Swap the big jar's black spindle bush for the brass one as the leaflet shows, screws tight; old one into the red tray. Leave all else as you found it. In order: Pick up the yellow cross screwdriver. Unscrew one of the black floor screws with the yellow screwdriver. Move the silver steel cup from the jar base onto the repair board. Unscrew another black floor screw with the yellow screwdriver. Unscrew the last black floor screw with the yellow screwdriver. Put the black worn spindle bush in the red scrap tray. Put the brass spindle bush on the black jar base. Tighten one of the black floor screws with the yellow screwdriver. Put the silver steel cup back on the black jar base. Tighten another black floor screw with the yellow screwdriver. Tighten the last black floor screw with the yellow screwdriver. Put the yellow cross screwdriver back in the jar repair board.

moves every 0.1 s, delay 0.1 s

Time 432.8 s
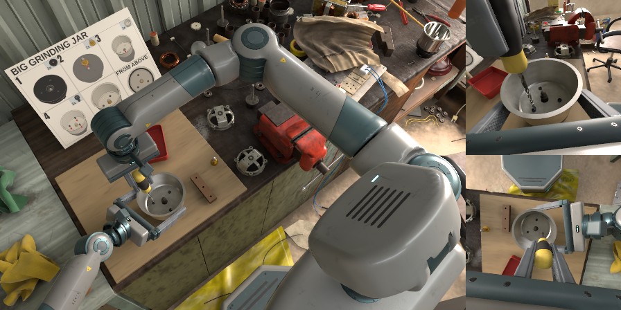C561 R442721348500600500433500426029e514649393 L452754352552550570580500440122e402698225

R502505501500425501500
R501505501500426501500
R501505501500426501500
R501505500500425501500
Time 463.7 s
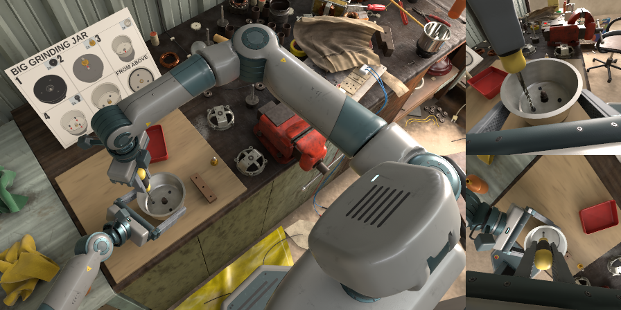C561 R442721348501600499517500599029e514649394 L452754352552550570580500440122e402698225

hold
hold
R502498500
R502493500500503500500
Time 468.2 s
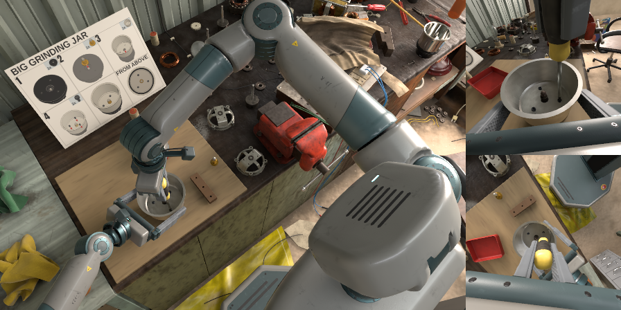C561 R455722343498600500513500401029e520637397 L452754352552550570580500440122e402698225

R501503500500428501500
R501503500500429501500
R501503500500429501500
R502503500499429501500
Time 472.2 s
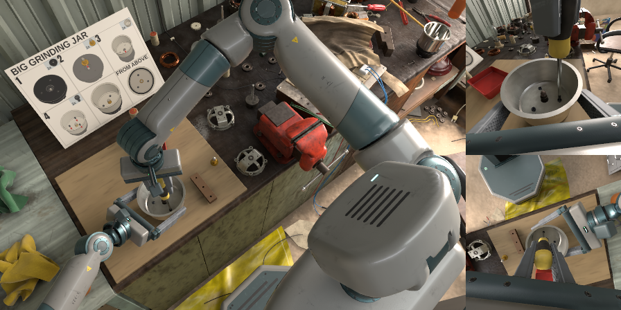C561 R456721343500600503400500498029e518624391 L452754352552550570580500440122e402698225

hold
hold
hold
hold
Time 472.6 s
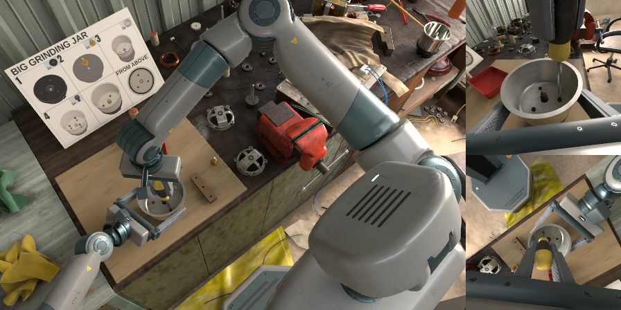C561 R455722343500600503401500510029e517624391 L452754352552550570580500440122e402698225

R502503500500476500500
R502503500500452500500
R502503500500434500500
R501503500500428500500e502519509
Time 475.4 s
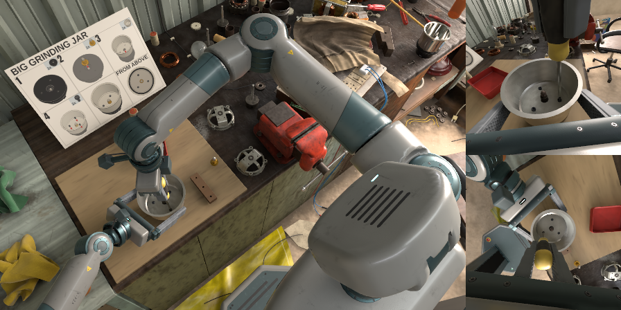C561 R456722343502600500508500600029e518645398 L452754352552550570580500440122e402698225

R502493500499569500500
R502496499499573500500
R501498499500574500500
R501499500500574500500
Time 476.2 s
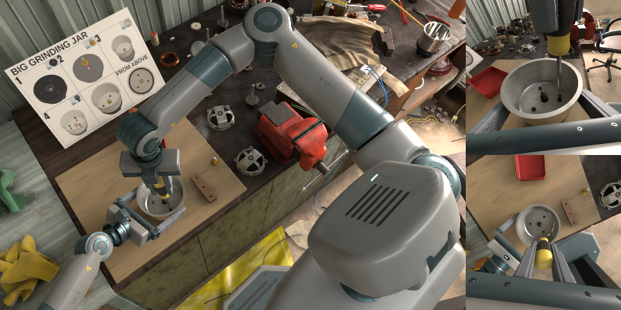C561 R456720343500600498596500473029e520638398 L452754352552550570580500440122e402698225

R501499500499575501500
R501499500499575501500e500486496
R501499500500575500500
R501498500500574500500
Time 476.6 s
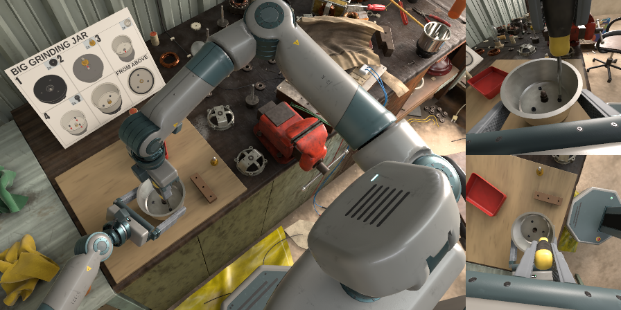C561 R455720343498600498552500415029e520633397 L452754352552550570580500440122e402698225

R501499500500574500500
R502498501500574500500
R502499500500574500500
R502498500500574500500e496485491
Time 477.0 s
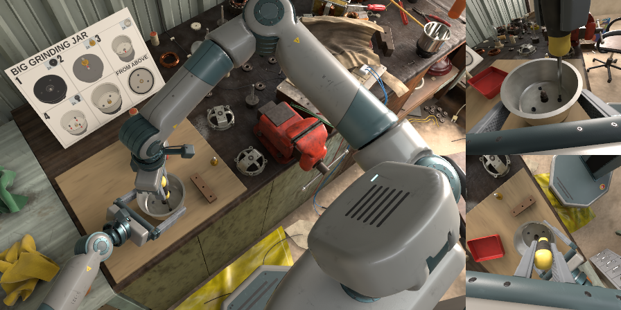C561 R455720343498600500470500405029e520629395 L452754352552550570580500440122e402698225

R502499500500575500500
R502499500500575500500
R502501500500575500500
R502503500500573500500e495485488
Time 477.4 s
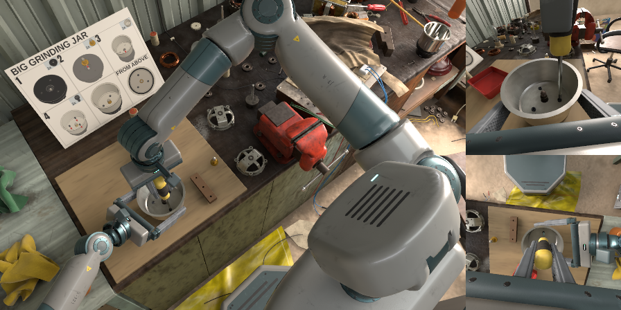C561 R456720343499600502408500460029e519623392 L452754352552550570580500440122e402698225

R501505500500557500500
R501506500
R501505500500497500500
R502503500500463500500
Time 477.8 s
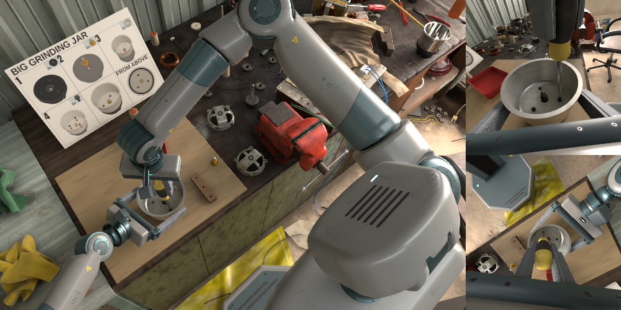C561 R455722343500600503400500500029e517620389 L452754352552550570580500440122e402698225

R502503500500440500500
R502503500500429500500
R501503500500425500500
R501503500500424500500
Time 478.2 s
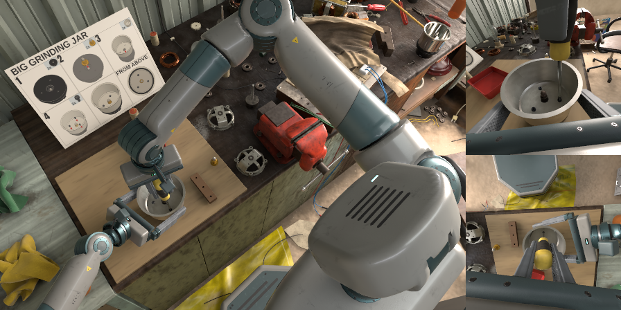C561 R455722343498600502422500438029e518625392 L452754352552550570580500440122e402698225

R501503500500424500500e503519510
R502503500500424500500
R502503500499425500500
R502503500500426500500e503532512
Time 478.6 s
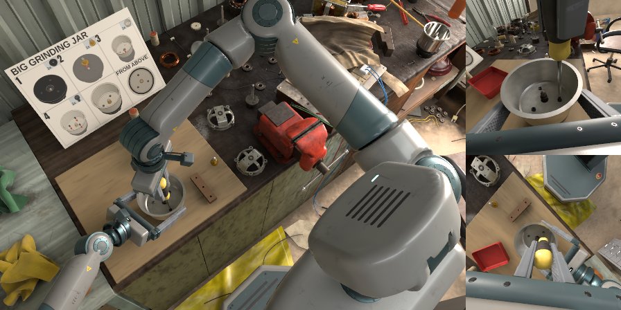C561 R455722343498600500506500400029e519630395 L452754352552550570580500440122e402698225

R502503500500427500500
R502503500500427500500
R502503500499428500500
R502503500499428500500
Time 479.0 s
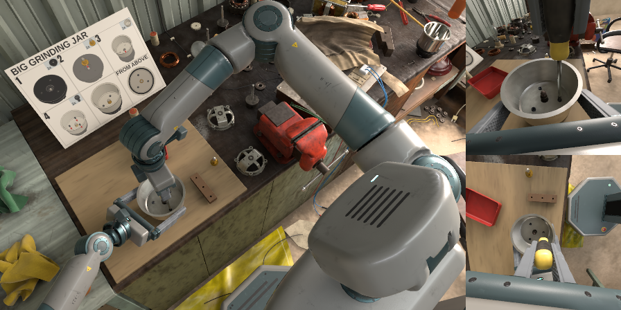C561 R455722343498600499577500436029e520638398 L452754352552550570580500440122e402698225

R502503500500428500500
R502503500500427500500
R502503500500426500500
R502503500500425500500
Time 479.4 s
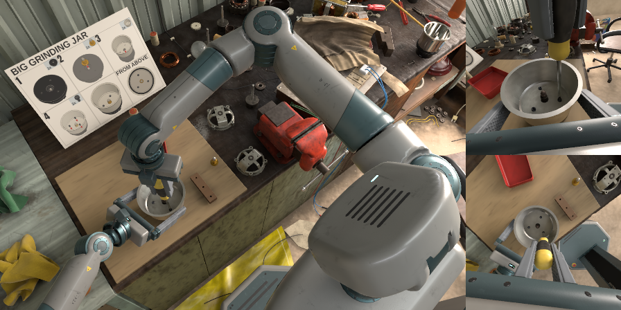C561 R456722343500600498599500513029e520642398 L452754352552550570580500440122e402698225

R502503500500424500500e497509499
R502503500500424500500
R502503500500424500500
R502503500500424500500
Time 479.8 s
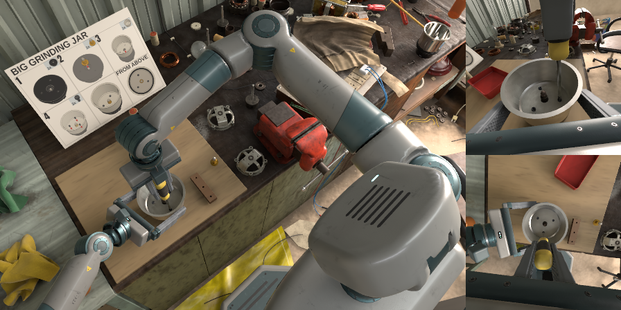C561 R456722343501600499564500577029e519644398 L452754352552550570580500440122e402698225

R502503500500424500500
R502503500500435500500
R502503500500458500500
R502503500499479500500
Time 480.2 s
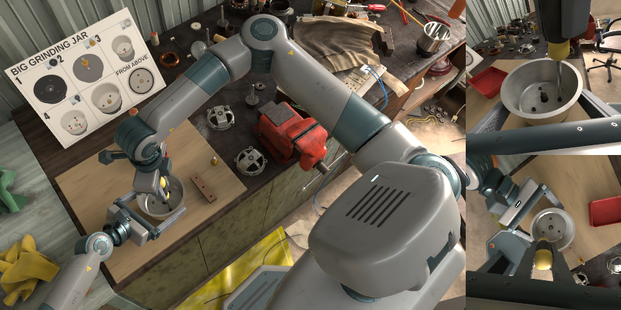C561 R456722343502600501493500600029e518646398 L452754352552550570580500440122e402698225

hold
hold
R502503500
hold
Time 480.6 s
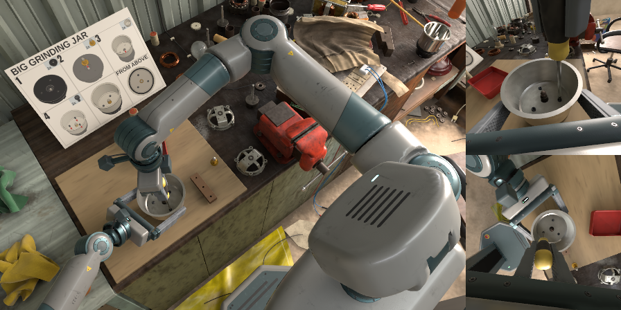C561 R456722343502600500490500599029e518647398 L452754352552550570580500440122e402698225

R502502500500502500500
R502499500500521500500
R502494500500544500500e501493500
R502492500500562500500e503489501
R501493500500570500500e502488500
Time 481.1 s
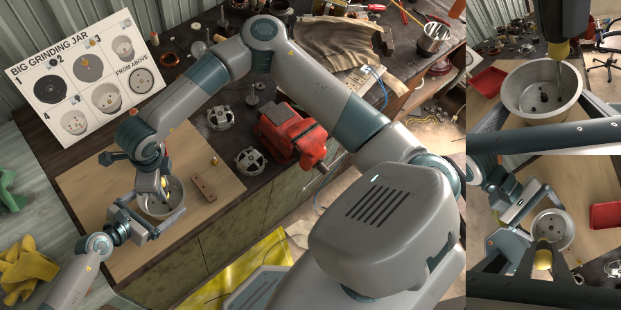C561 R456721343502600499528500596029e519645398 L452754352552550570580500440122e402698225

R501496500500573500500
R501498500499574500500
R501498500499574501500
R501498500500574500500
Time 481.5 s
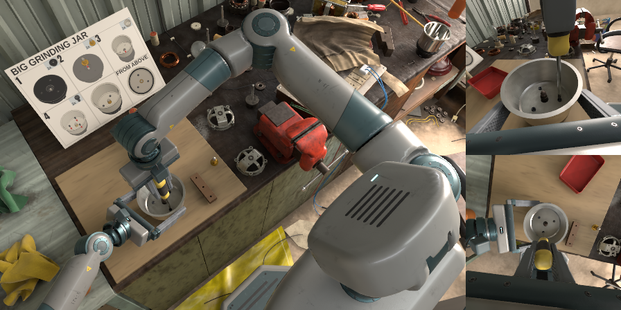C561 R456720343501600498585500552029e520642398 L452754352552550570580500440122e402698225

R501499500500574500500
R501499499500574500500e500490498
R501499500500574500500
R501499500500575501500
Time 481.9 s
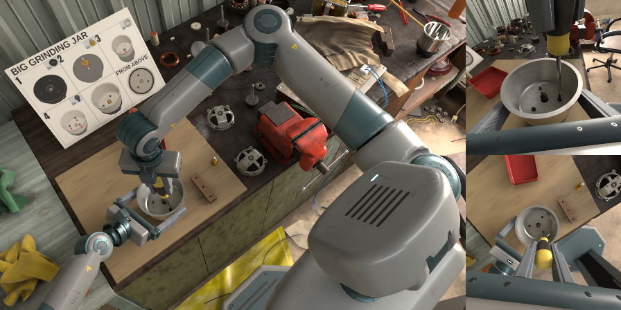C561 R455720343500600498596500471029e520639398 L452754352552550570580500440122e402698225

R501499500500575500500
R502499500500575500500e499488496
R502499500500574500500
R502498501500574500500
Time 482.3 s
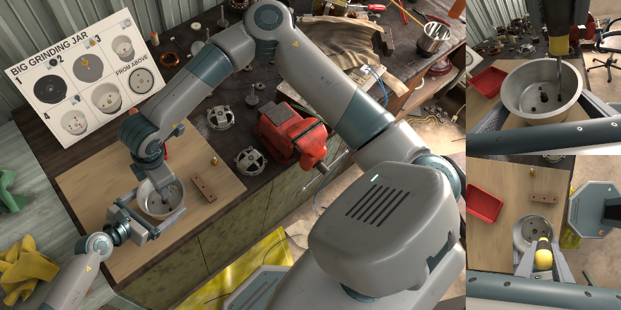C561 R455720343499600499541500409029e520634397 L452754352552550570580500440122e402698225

R501498500500574501500
R501499500500574501500
R502499500500574500500e497486493
R502499500500574500500
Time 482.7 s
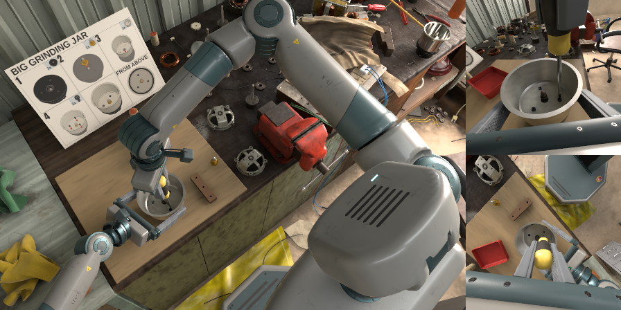C561 R455720343498600501458500409029e520630395 L452754352552550570580500440122e402698225

R502499500500575500500
R501501500500575500500
R502503500500573500500
R502505500500555500500e496492493
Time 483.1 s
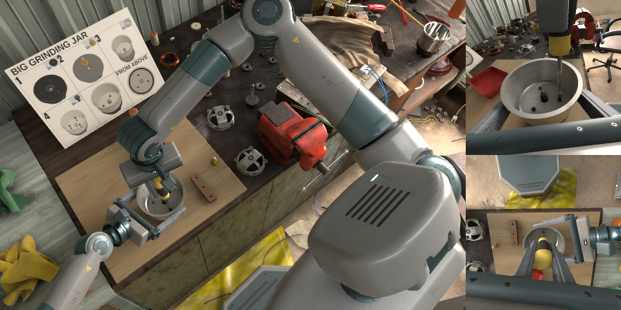C561 R456720343499600502404500472029e518626392 L452754352552550570580500440122e402698225

R502506500
R501505500500494500500
R501503500500462500500
R501503500500439500500
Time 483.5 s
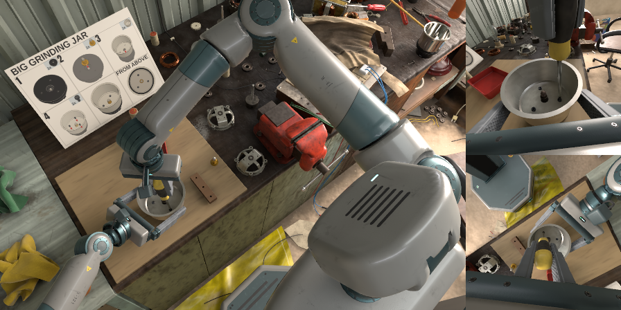C561 R455722343500600502400500499029e518625392 L452754352552550570580500440122e402698225

R501503500500429500500
R502503500500426500500
R502503500500425500500e503516508
R502503500499425500500
